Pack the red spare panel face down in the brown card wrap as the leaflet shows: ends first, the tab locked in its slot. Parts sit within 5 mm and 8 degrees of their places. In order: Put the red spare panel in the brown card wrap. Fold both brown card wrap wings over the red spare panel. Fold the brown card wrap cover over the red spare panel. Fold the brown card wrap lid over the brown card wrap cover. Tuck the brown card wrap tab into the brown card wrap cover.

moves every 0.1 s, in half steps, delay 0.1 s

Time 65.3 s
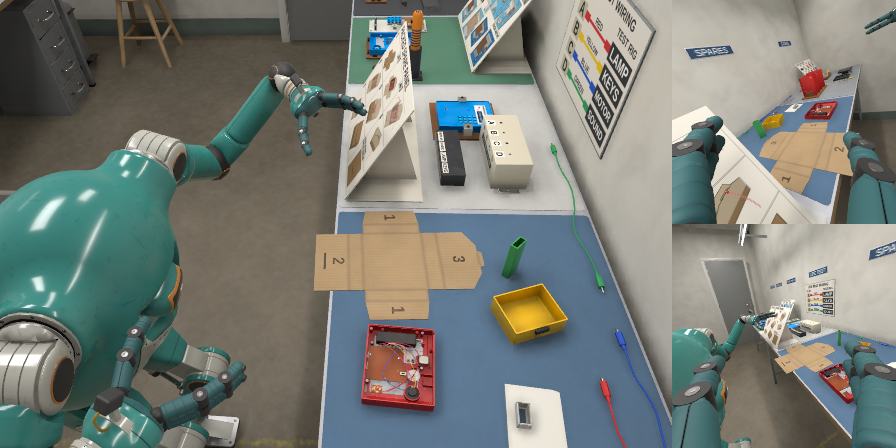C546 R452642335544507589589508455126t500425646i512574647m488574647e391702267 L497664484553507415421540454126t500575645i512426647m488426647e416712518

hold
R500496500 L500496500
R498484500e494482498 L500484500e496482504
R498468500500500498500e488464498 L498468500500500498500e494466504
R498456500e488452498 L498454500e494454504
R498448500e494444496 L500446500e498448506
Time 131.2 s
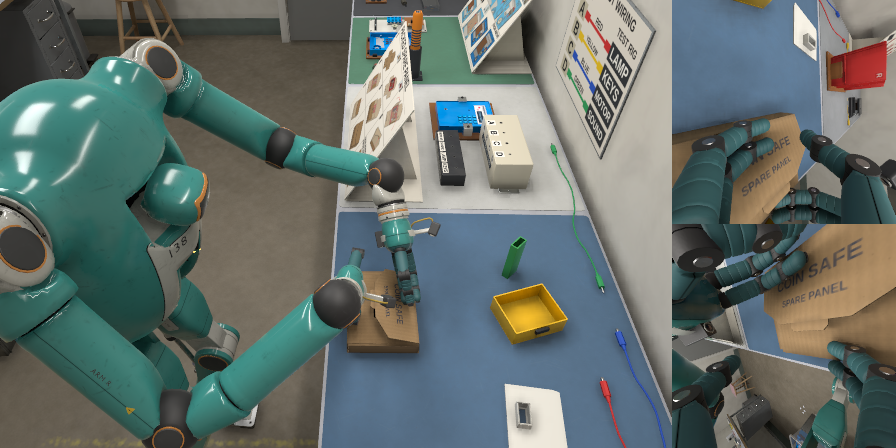C546 R507695402513570570483571432096t500443646i512555646m488557646e438682330 L532698395516562423484425436029t500526646i512478646m488483646e467678487

L504522504t500488496i500510497m500505498
L504516500t500504503i500493502m500488504
Ri500515497m500504500 Lm500483506
Lm500480506
Ri500516497 Lm500481504
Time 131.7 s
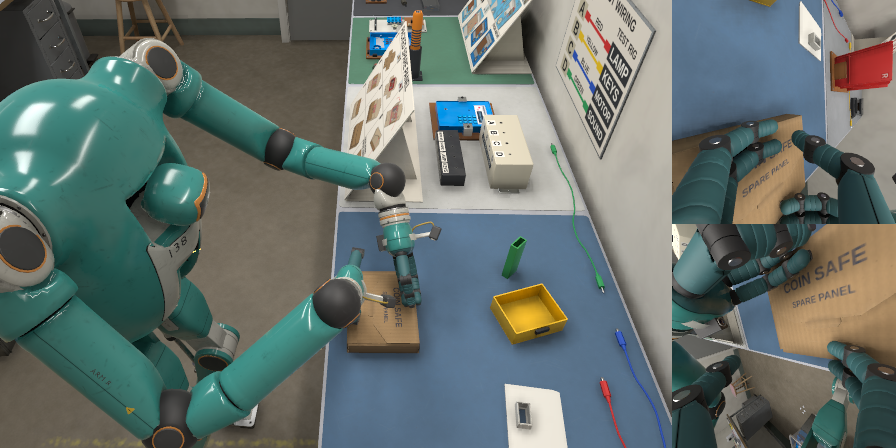C546 R507695402513570570483571432096t500443646i512555647m488557647e438682329 L533700395516562423484424436016t500519644i512483645m488489644e467679486

Rm500503500 Lm500481503
L506510504m500480503
L510510504m500480503
L512510506m500479503
Ri500517496m500503499 L512510506m500479503
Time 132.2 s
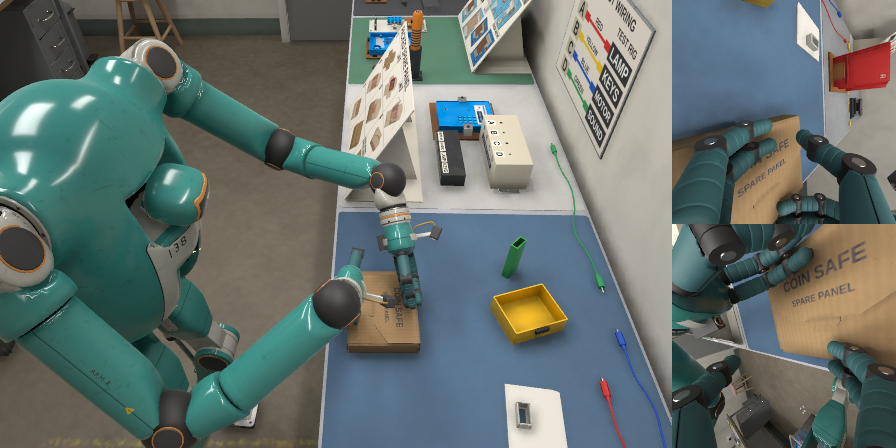C546 R507695402513570570484571432096t500443646i512555647m488557647e438682329 L533700395516561423484424437023t500522645i512479646m488484646e467678486

L510510506m500479503
Rm500502499 Lm500479503
Ri500518497 Lm500479502
Ri500518497m500502500 Lm500480502
Lm500480502
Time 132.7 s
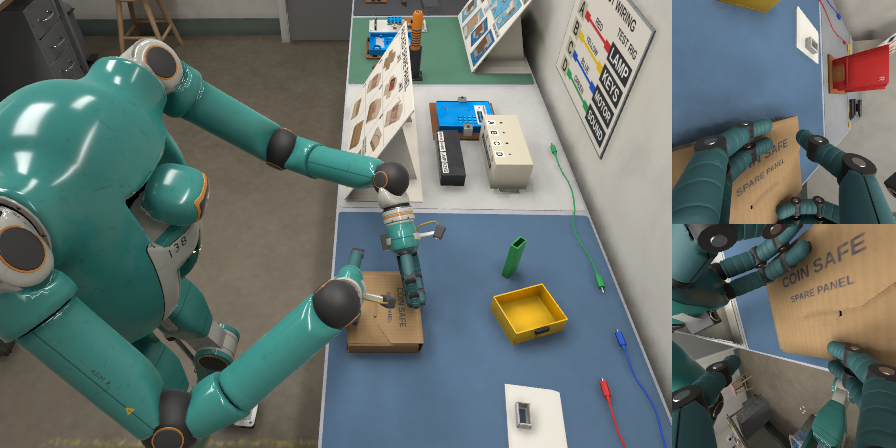C546 R507695402513570570484571432096t500443646i512555646m488557646e438683330 L535699394516561423484424437025t500522645i512479646m488480647e468677485

L506512506
Ri500519496 L510514506
Rm500501500
R500512500
R502502500m500501501
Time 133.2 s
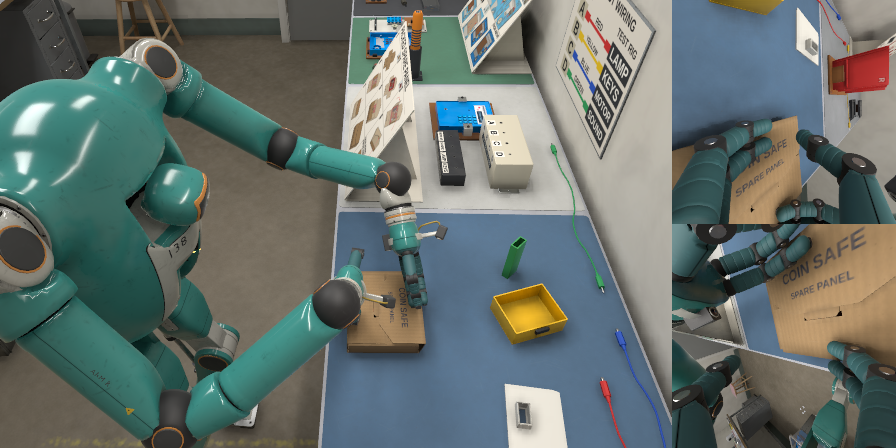C546 R507695402513570570484571432096t500443646i512555646m488557646e438683330 L536699394516561423484424437026t500522645i512479646m488479647e468677485

R504488504500500498500i500520496
R508486506496498488500m500499500
R510492508490496476500i500512497m500498500 L502512508
R512498510487494470500i500504499
R516498512485492468500i500495501
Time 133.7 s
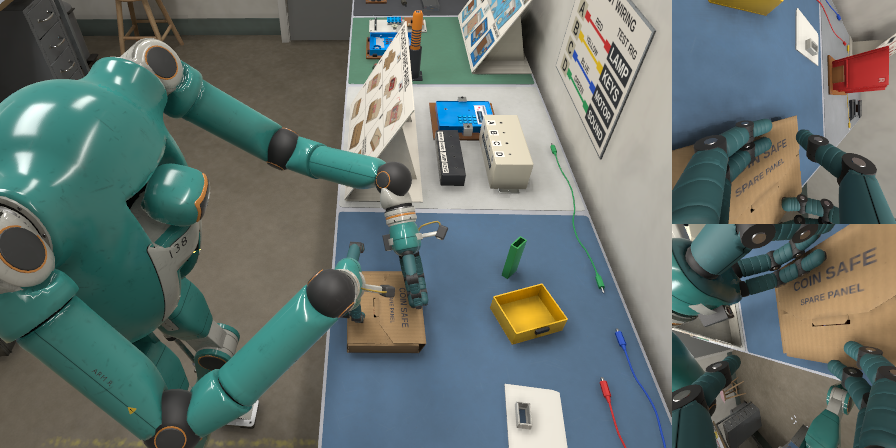C546 R508693403518571568491570429104t500443646i512571644m488557647e439682329 L536699394516561423484424437026t500522645i512479646m488479647e468677485

R516498514485492470500i500486503
R516498514485492470500i500485503e504494494 Lm500483501
R514500510487492470500 Lm500484501
R512502506487492472500 L500514506
R508506502492496482500 Lm500485501
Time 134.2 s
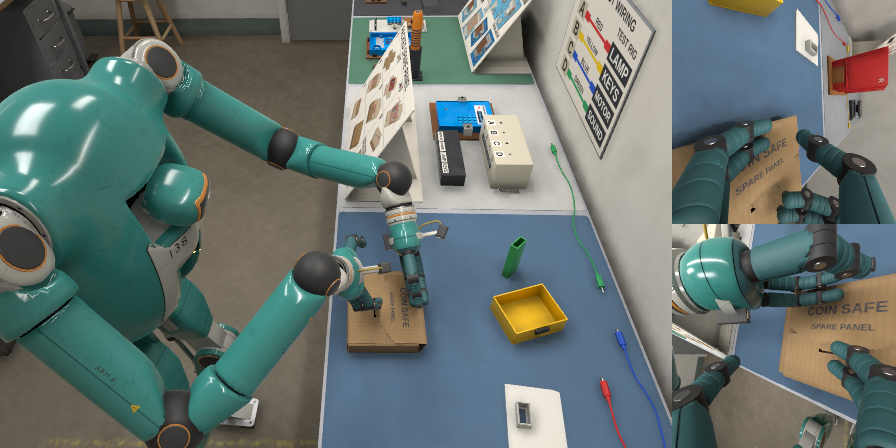C546 R513692406536572559518556419098t500442645i512558646m488557647e440681328 L536699395516561423484424437027t500522645i512479646m488477647e468677485

R506508500 Lm500486501
Ri500499500
R502504502 Lm500486501
Lm500487501
hold
hold
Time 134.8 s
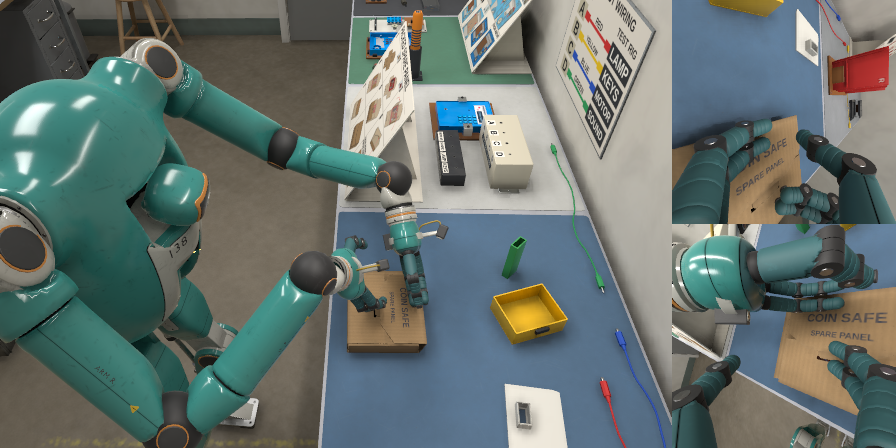C546 R514693406540572558522554418097t500443646i512556646m488557647e439681328 L536699395516561423484424437027t500522645i512479646m488478647e469677485

Lm500487502
hold
R502502502 Lm500488502
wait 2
Lm500488502
hold
R502502500 Lm500489501
R504504500 Lm500489501
R506504500
R506504500
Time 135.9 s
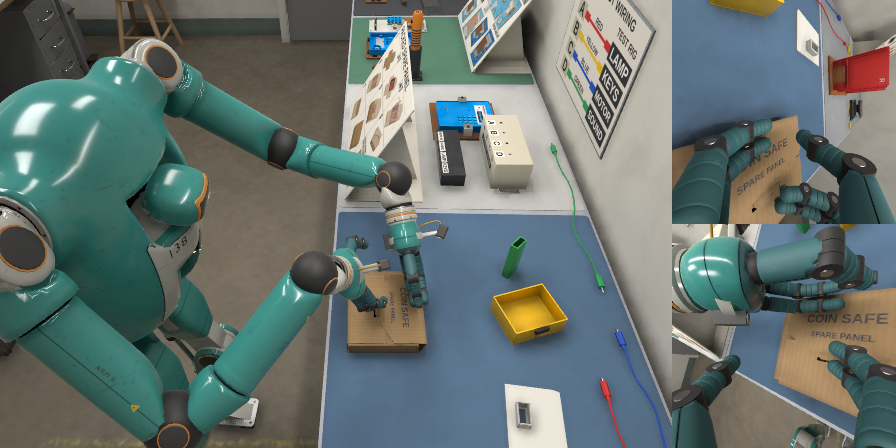C546 R515693407539572558522554418097t500443646i512556646m488557647e440681329 L536699395516561423484424436026t500522645i512479646m488479647e468677485

R504506500
R502514500 Lm500489502
R500520500
R500520500
R500520500
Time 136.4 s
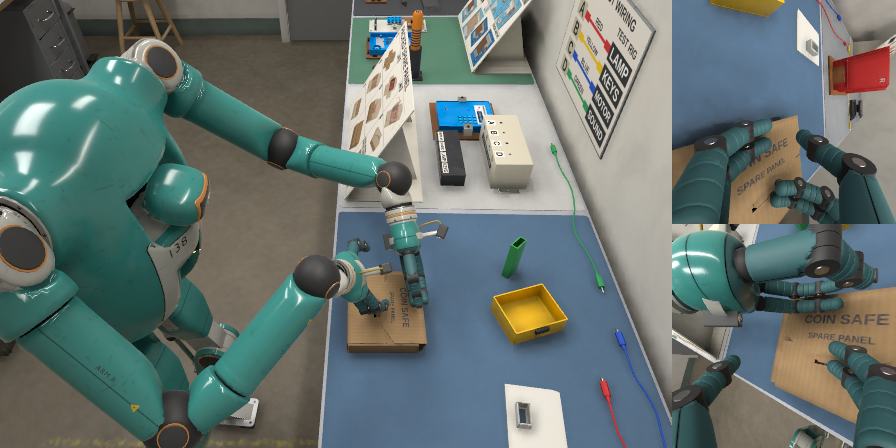C546 R515695407540572558522553418096t500443646i512556646m488555647e439682329 L536699395516562423484425436026t500522645i512479646m488479647e468677485

R502518502
Rm500504500
Rm500506500
Rm500507500 Lm500490501
Rm500509500 L500506502
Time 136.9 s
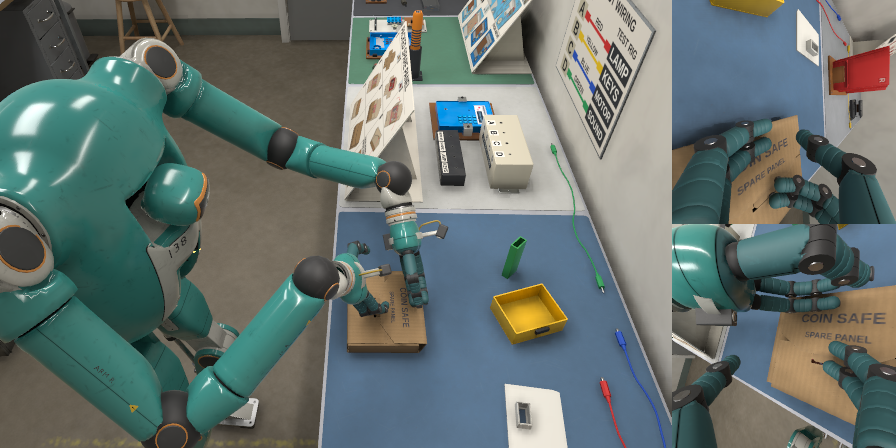C546 R515696406540572556522552418094t500443646i512556646m488551646e439682329 L536699395516561423484425436026t500522645i512479646m488479647e468677485

L504496502
Rm500510501 L514490502
Rm500511500 L534492503
Rm500512500 L548500501m500496500
R502514502m500512500 L548512499m500501500
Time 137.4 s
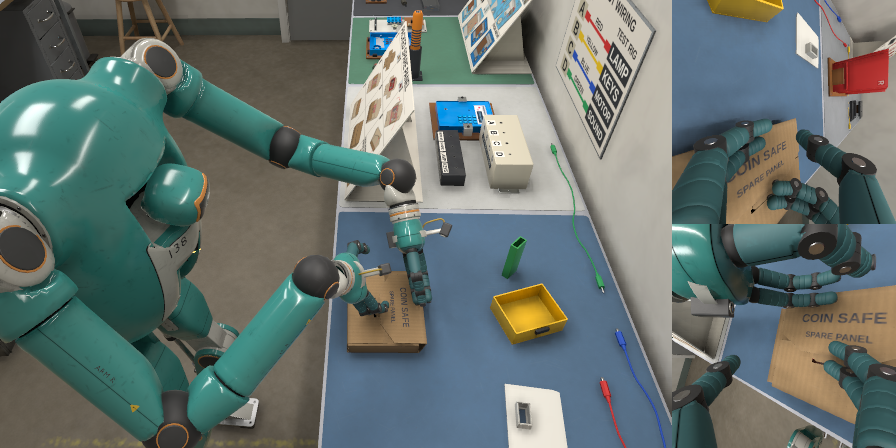C546 R515696406540572556522552418095t500443646i512556646m488552647e439682329 L539698395516562423484425436030t500522645i512479646m488471648e471675484

Rm500512500 L534522501m500505499
Rm500513499 L512526500m500508499
L500524500m500507499
Rm500514499
Rm500514498
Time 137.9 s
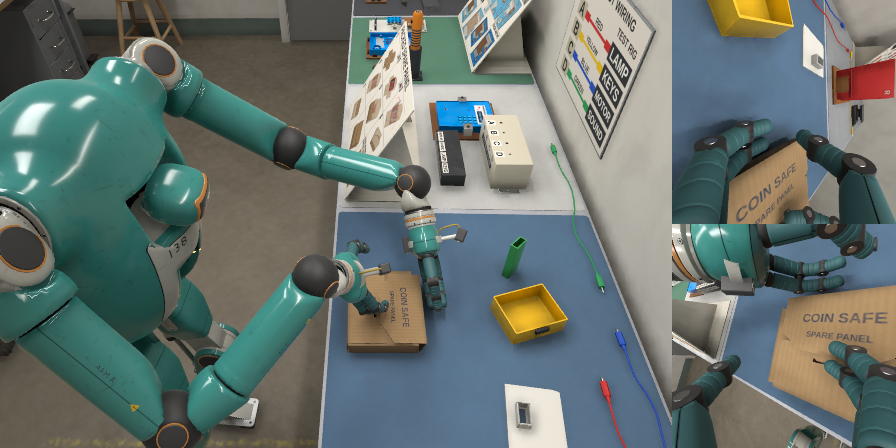C546 R515696406540572556522552418095t500443646i512556646m488553647e439682329 L545703395516562423484424436027t500522646i512479646m488476647e473673479

Rm500515498
Rm500515498 Lm500501500
Rm500516498 L498504502
R502516500 L492504502
R500518500502500498500 L488504500
R496518500502500494500m500517497 L488502500
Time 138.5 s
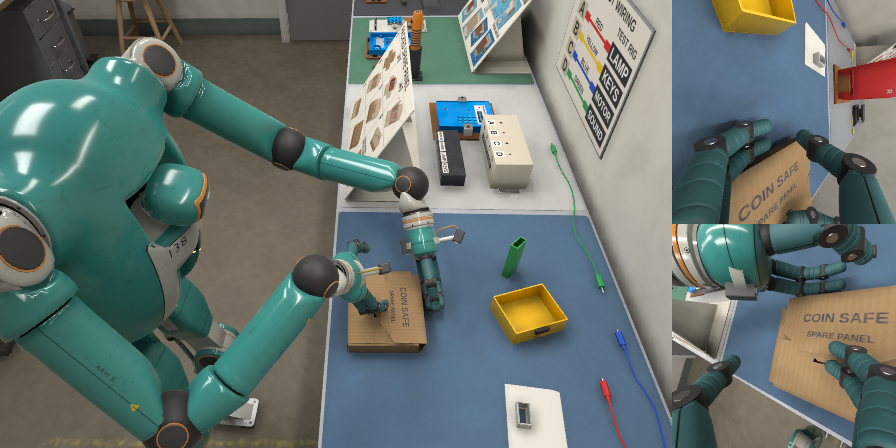C546 R515696407540572557522552418095t500443646i512556646m488554647e439682329 L544703395516562423484425436026t500522646i512479646m488479647e472674480

R494518500502498488500 L490504500
R492520498502498484500m500517497 L490506500
R492520498502500482500 L490506500
R492522498502500484500m500517497 L490506500
R494520498502500488500 L488506500
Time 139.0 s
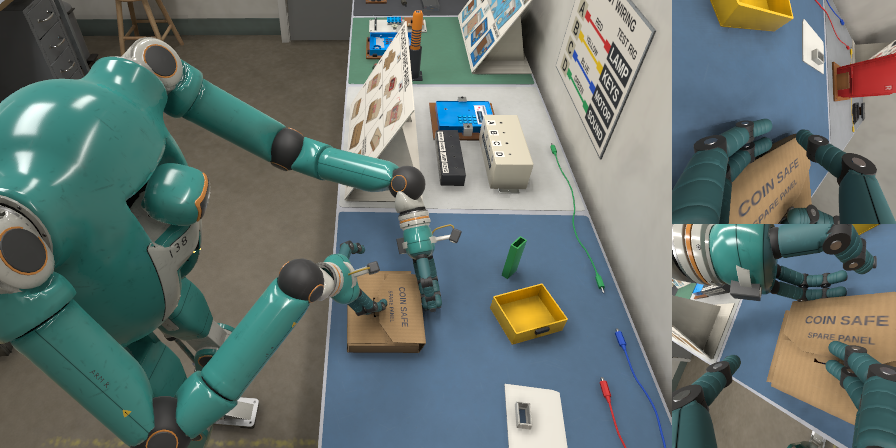C546 R514696407548568556528549418096t500443646i512556646m488555647e433685328 L543703395516561423483425436026t500522646i512479646m488479647e471674481

L488508500
R500518496502500500500m500518496 L488508500
L488508500
L488508500
R504516498 L488508498
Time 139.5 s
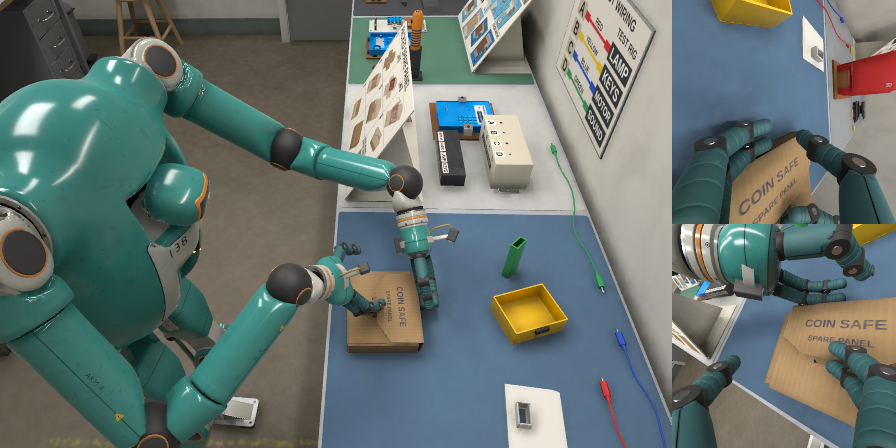C546 R512697407553563556532546417096t500443646i512556646m488555647e430687327 L541703395516562423482425436026t500522646i512479646m488479647e471675482

R506516498 L486508498
Rm500519497 L486508498m500500499
L486508498
R508514498m500520497 L484510498
hold
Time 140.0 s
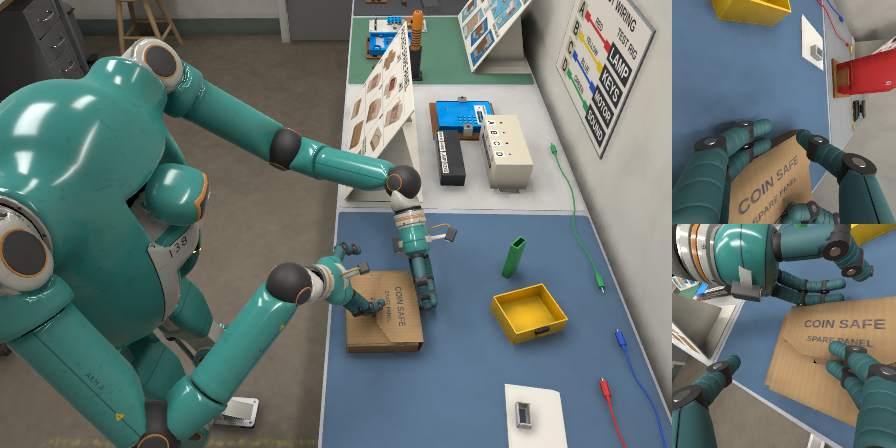C546 R512697407553564556531546417096t500443646i512556646m488555646e430687328 L541702395516562423481425436026t500522646i512479646m488478646e470676483

R510514496504498500500 Lm500501500
Rm500521497
hold
Lm500502500
R508516498502498496500m500522496
R504518498502498488500
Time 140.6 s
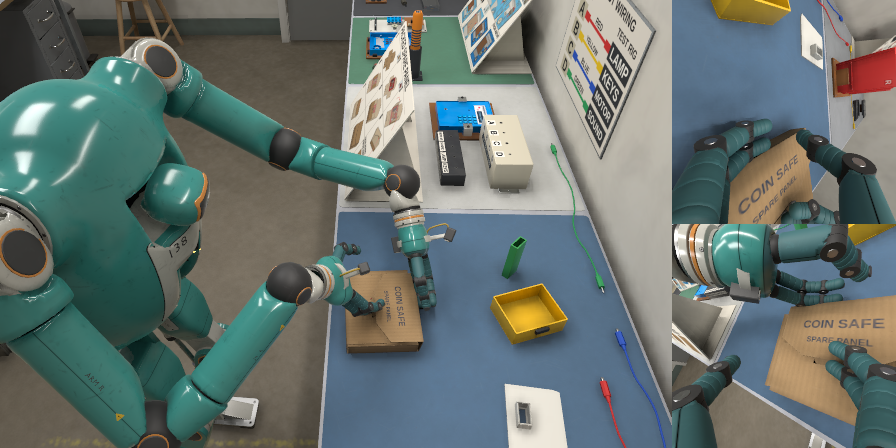C546 R512697407553564556530547417096t500443646i512556646m488554647e430687328 L540702396516562423481425436027t500522646i512479646m488478646e470676483

R502520498502496482500m500523496 Lm500502500
R500522498502496480500 Lm500502500
R502520498502498484500
Rm500523495 L488510496
L486510496m500503499
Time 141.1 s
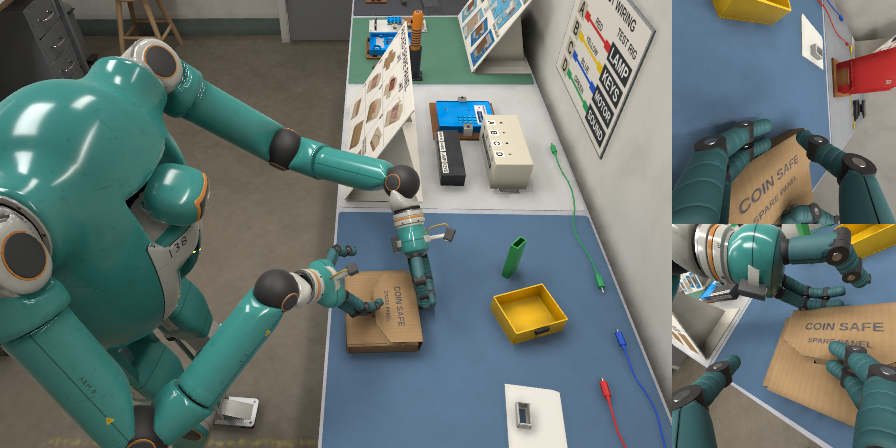C546 R510697407561557556537542417096t500443646i512556646m488555647e424691327 L540702396516562423481425436026t500522646i512479646m488478647e470676483

hold
hold
L488510496
Rm500523495
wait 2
R514508498504498514500m500523494e526484490 L502508494
R516496498503498528500e550472495 L518506494
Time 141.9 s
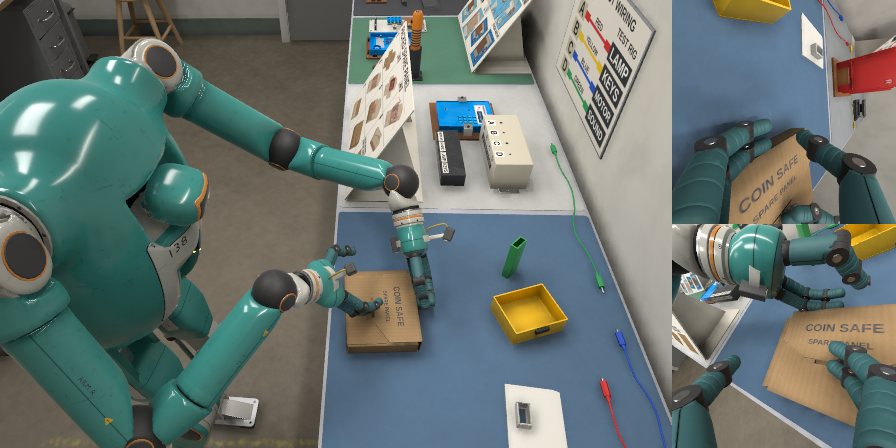C546 R510697407561556555537542417096t500443646i512556646m488556647e423691327 L540702396516562423481425436026t500522646i512479646m488479646e470676483

R514486498504498526500 L526496494
R508480496504498518500m500517495 L526484504500496504500
R506482482504498520500m500508497 L513476540504496508500m500499500
R507486466505498528500m500491502 L499476576508496512500m500498501e505480552
R513494442505498534500m500482505 L482482584508498514500
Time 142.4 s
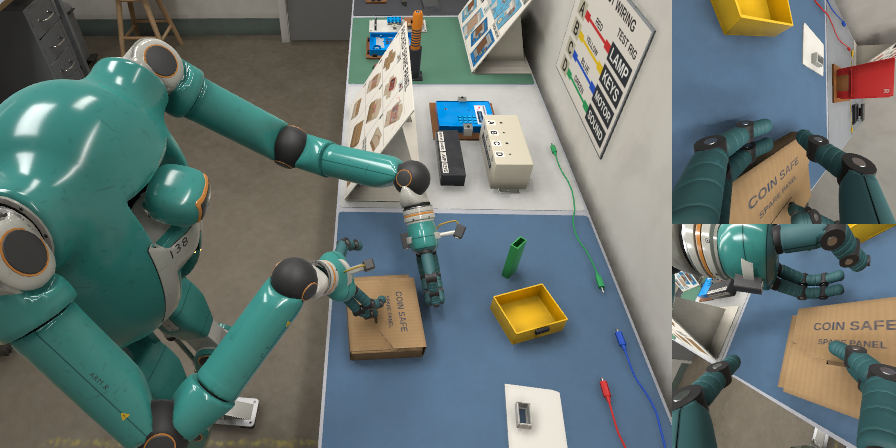C546 R512694407550566557529549418106t500443646i512556646m488576642e434685327 L544701396515563423485425436025t500522646i512479646m488481646e473672482

R517498426505498536500m500482504 L467492573508500514500
R521500420507498538500 L441504557508500512500
R523502424507500538500 L421504545508500510500
R525508434505500538500 L415508536506502510500
R523514442503500536500 L423512533506502508500
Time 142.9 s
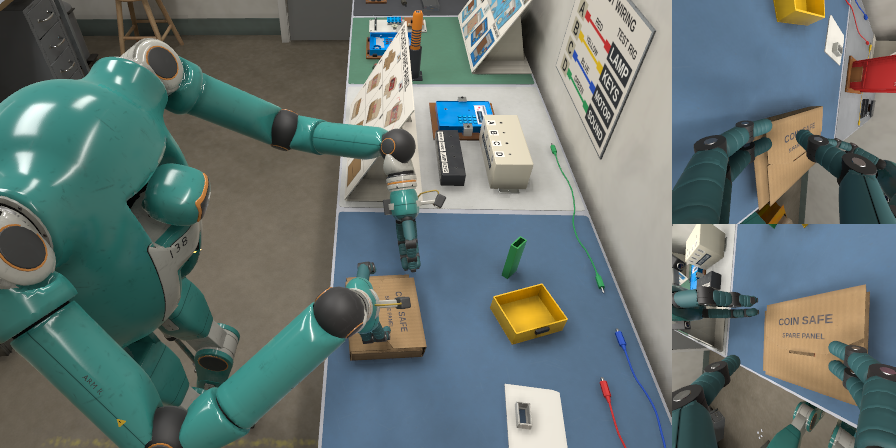C546 R517692388524575562510562422097t500443646i512556646m488557646e441675320 L533697416509570429494430429026t500522646i512479646m488479647e467673499

R517524458504500526500 L448524525504500508500
R508534474502500516500 L474532516502500506500
R502538494 L492536504
R500532506500500502500 L498534496
R498520508 L500522494
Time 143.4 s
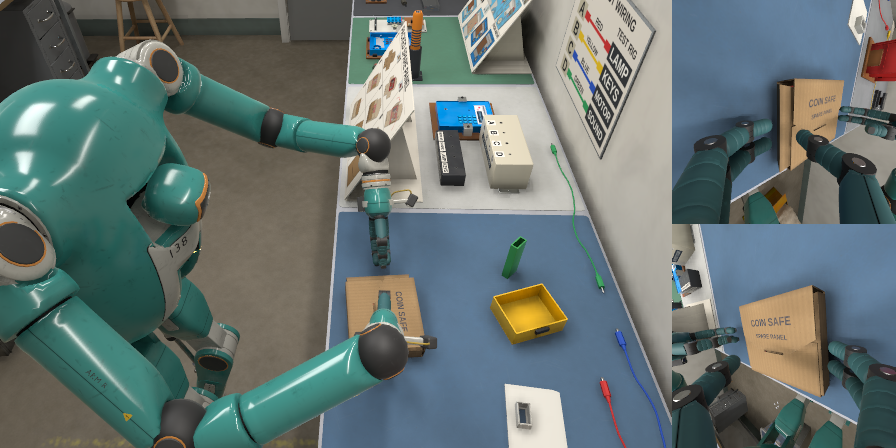C546 R520698378508576564497565424097t500443646i512556646m488557646e445671320 L521703422505573431498431427026t500522646i512479646m488479647e459678506

hold
R500502500 L500502500
hold
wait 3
L498502500
hold
